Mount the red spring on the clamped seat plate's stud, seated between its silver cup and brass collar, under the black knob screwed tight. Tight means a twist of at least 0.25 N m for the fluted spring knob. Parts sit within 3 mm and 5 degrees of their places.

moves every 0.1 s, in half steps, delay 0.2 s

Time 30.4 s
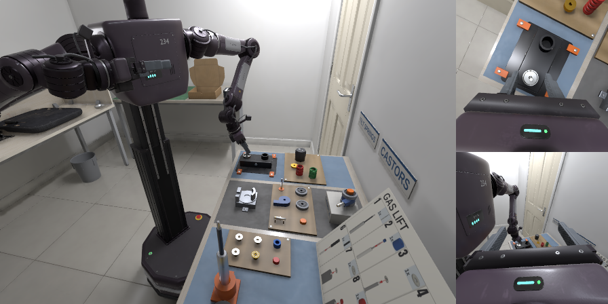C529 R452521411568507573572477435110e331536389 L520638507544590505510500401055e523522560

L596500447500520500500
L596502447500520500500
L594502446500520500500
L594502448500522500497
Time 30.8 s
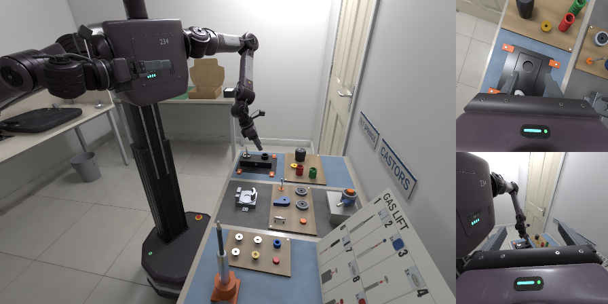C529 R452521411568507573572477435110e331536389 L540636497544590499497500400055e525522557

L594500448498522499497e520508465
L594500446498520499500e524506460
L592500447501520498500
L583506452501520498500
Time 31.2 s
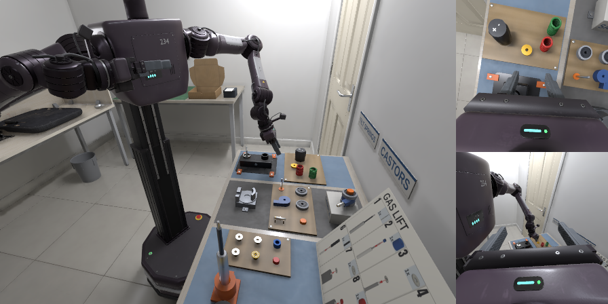C529 R452521411568507573572477435110e331537389 L561636485543590491480500402052e530524550

L567516462498516499500
L546526475498510499500
L524534486500506500500
L506532496
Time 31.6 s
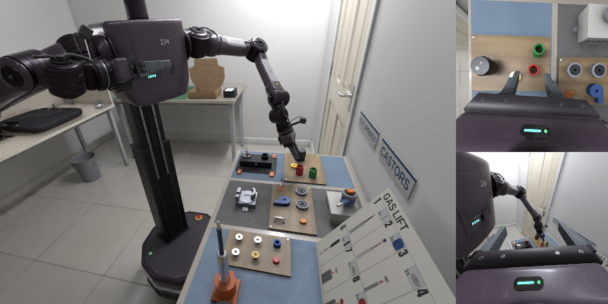C529 R452521411568507573572477435110e331537389 L578639476542590486468500405052e534528541

L500518500
L499506502
hold
hold
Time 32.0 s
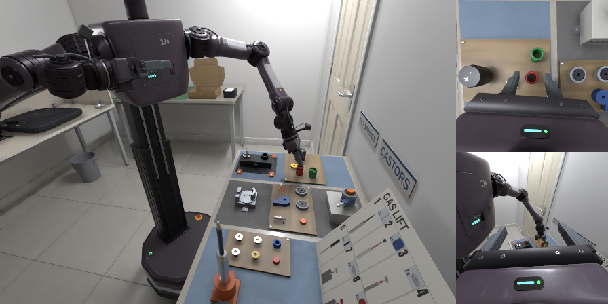C529 R452521411568507573572477435110e331537389 L580645474542590485466500406052e534530538

hold
L497524501
L498548499499500497500
L497552501
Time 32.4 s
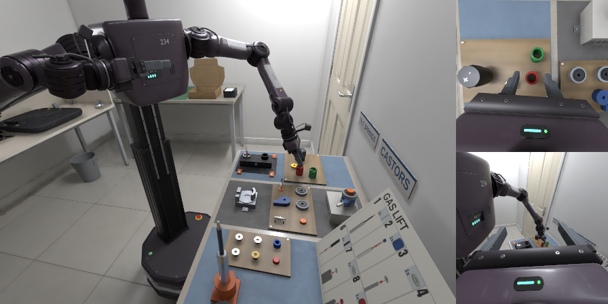C529 R452521411568507573572477435110e331537389 L580647474542590485466500406052e534531537

L498542499499500497460
L498524499498500499460
L497508501500500500460
L497500501
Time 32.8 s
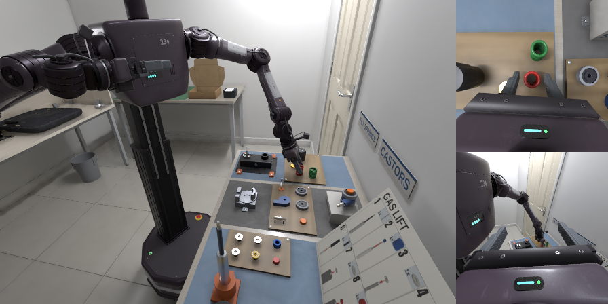C529 R452521411568507573572477435110e331537389 L580657474543589484466500406052e534537533

hold
L499498502500500500460
L500498500500500500490
L500498500500500500490
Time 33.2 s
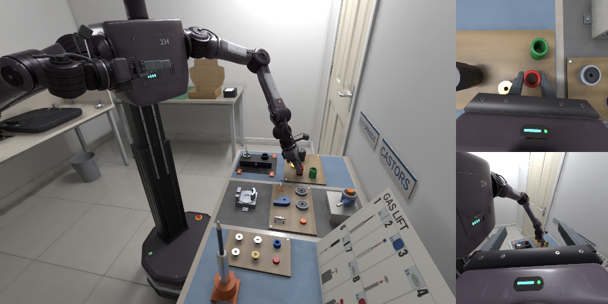C529 R452521411568507573572477435110e331537389 L580657474543589485466500406034e534537533

L499498502500500500490
L499498502
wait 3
L497472501
L494446504
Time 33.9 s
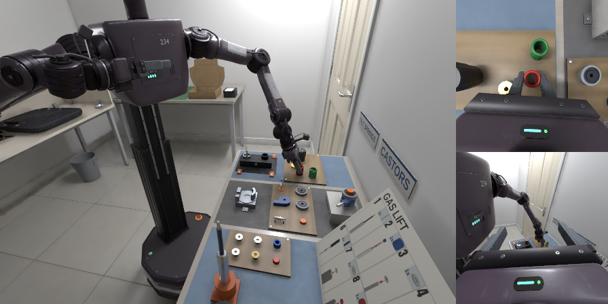C529 R452521411568507573572477435110e331537389 L580657474543589485466500406034e534537533

L476432514498494499500
L453432527500490500500
L432444540500486500500
L418460547500482500500e484470545
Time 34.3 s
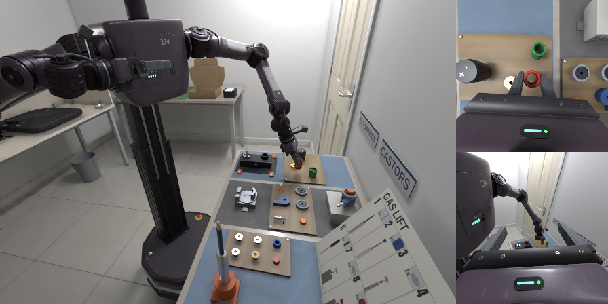C529 R452521411568507573573477435110e331537389 L575644477543589486470500405034e533529542

L413472549500480500500
L414472549500482500500
L414474551500482500500
L414472551500480500500
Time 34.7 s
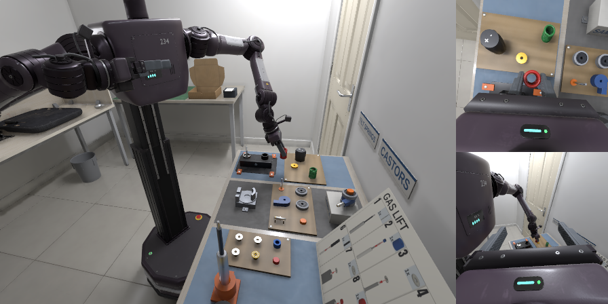C529 R452521411568507573573477435110e331536389 L557637487545589492483500401034e528523553

L412472550500480500500
L414472549500482500500
L415472548500482500500
L418474547500482500500
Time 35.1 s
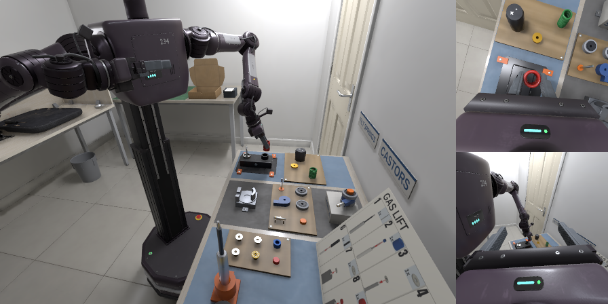C529 R452521411568507573573477435110e331536389 L538630498546589499498500400034e523519561

L428478543500484500500
L441484535500488500500
L458498525500492500500
L476510515500494500500
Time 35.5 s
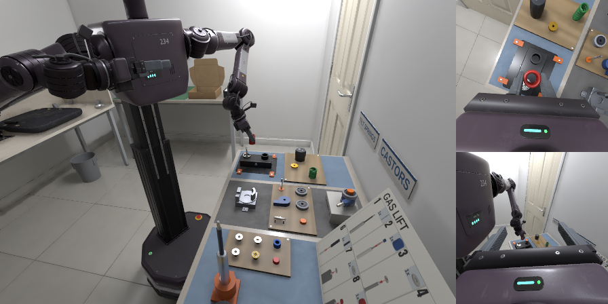C529 R452521411568507573573477435110e331536389 L522626507546589504510499400033e519515566

L485518509
L493518506
L497512503
L497506501
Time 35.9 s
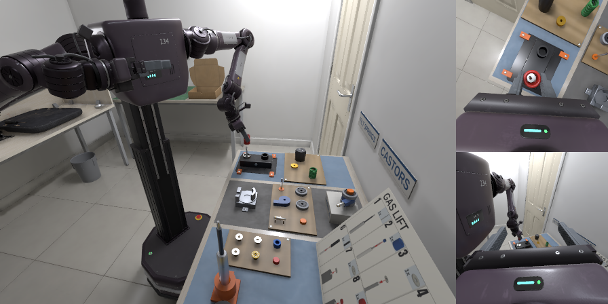C529 R452521411568507573572477435110e331536389 L519629509545589505512500401033e520517565

hold
hold
hold
L497524501
L497550503
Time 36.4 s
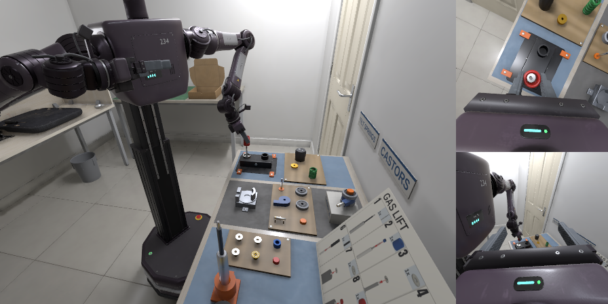C529 R452521411568507573572477435110e331536389 L519630509545589505512500401033e520517564

L496560500
L497556501e521540463
L497542501
L498528499
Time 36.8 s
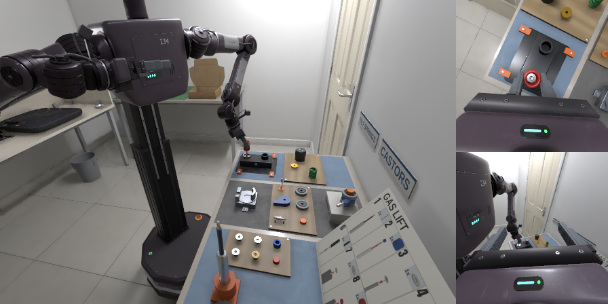C529 R452521411568507573572477435110e331536389 L518640509545589505512500401033e524526558

L495522502
L497518501
L499510502
hold
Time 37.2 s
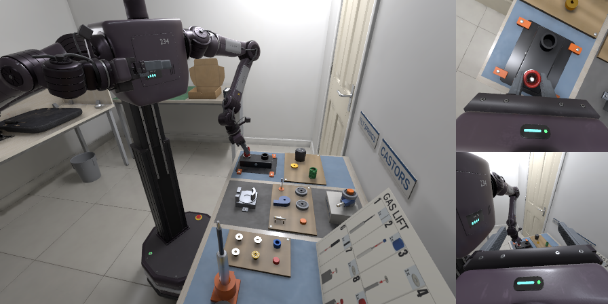C529 R452521411568507573572477435110e331536389 L518647509545589505512500401033e526530554

hold
L499498502
hold
hold
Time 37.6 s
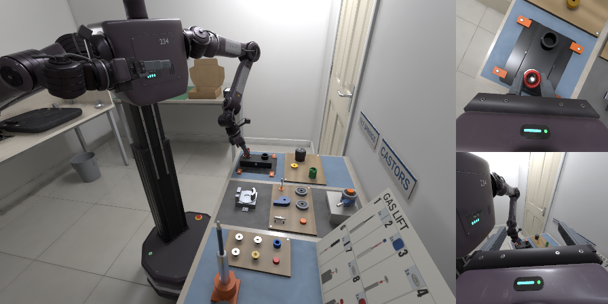C529 R452521411568507573572477435110e331536389 L518648509545589505512500401034e526530554

hold
L497500501500500500515
hold
hold
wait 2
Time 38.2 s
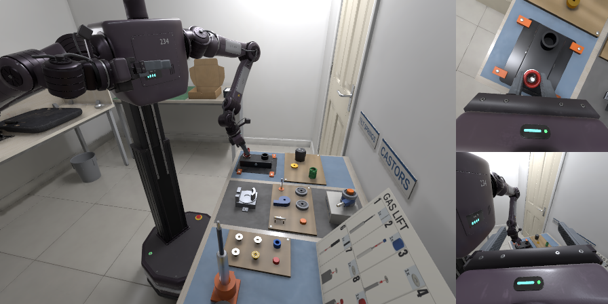C529 R452521411568507573572477435110e331536389 L518648509545589505512500401034e526530554

hold
L499490502
L499466502
L507444499
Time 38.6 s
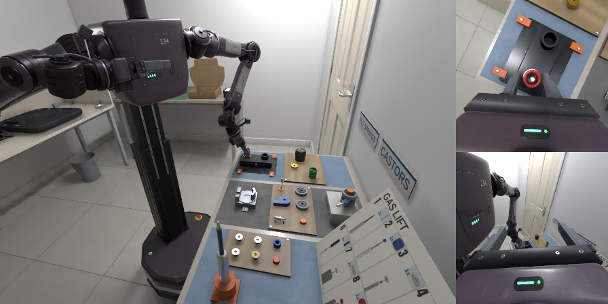C529 R452521411568507573572477435110e331536389 L518647509545589505512500401049e526529555

L520430494500504500500
L541436487500508500503
L571468479501514503500
L591498473500516504500
